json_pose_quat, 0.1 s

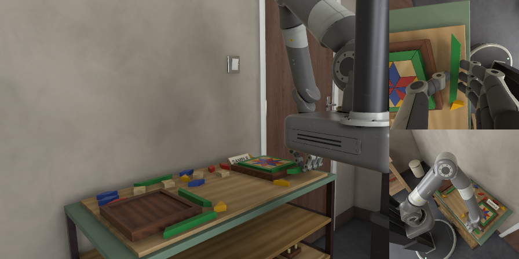R 443 -190 865, 1 0 -100, -99 -11 -1, 15, tips 0 -20 176, 30 19 178, 0 19 178, -30 19 178. Base. Camera -400 635 1182, 91 -39 -14, -40 -92 -5
{"arm": {"position": [0.443, -0.190, 0.865], "rotation": [0.002, -0.744, 0.668, -0.001], "gripper": 0.015, "thumb": [0.000, -0.020, 0.176], "index": [0.030, 0.019, 0.178], "middle": [0.000, 0.019, 0.178], "ring": [-0.030, 0.019, 0.178]}, "base": [0.000, 0.000, 0.000]}

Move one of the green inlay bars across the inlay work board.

{"arm": {"position": [0.441, -0.168, 0.887], "rotation": [0.001, -0.780, 0.626, 0.000], "gripper": 0.001, "thumb": [0.000, -0.014, 0.174], "index": [0.030, 0.017, 0.178], "middle": [0.000, 0.017, 0.178], "ring": [-0.030, 0.016, 0.177]}}
